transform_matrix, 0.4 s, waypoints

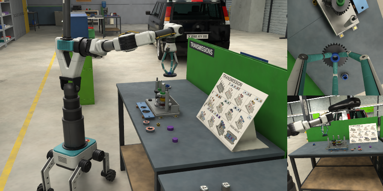R 240 -693 188, 0 -1 -100, 35 94 0, 22, tips 0 -17 197, 15 9 198, -16 10 198. Base. Camera -1549 -1428 665, 84 44 -32, 46 -89 0
matrix: -0.938 0.347 0.002 0.240 0.347 0.938 -0.005 -0.693 -0.004 -0.004 -1.000 0.188; gripper: 0.022; thumb: 0.000 -0.017 0.197; index: 0.015 0.009 0.198; middle: -0.016 0.010 0.198
base: 0.000 0.000 0.000

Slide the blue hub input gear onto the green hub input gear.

matrix: -0.935 0.354 -0.002 0.120 0.354 0.935 0.003 -0.700 0.002 0.002 -1.000 0.228; gripper: 0.030; thumb: 0.000 0.011 0.186; index: -0.023 -0.013 0.178; middle: 0.023 -0.012 0.177
base: 0.000 -0.001 0.000
